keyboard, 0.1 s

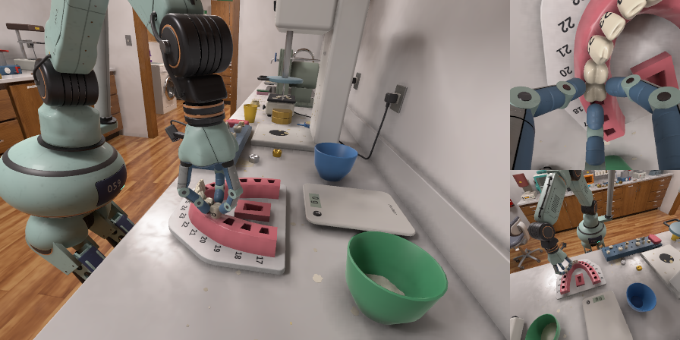R -54 251 378, 10 100 2, 91 -10 40, 23, tips 0 -19 146, 18 10 146, -16 9 145. Base. Camera 326, 3 43 90, 100 -7 0

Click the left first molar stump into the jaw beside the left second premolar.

> r9 w1 middle -1 1 0
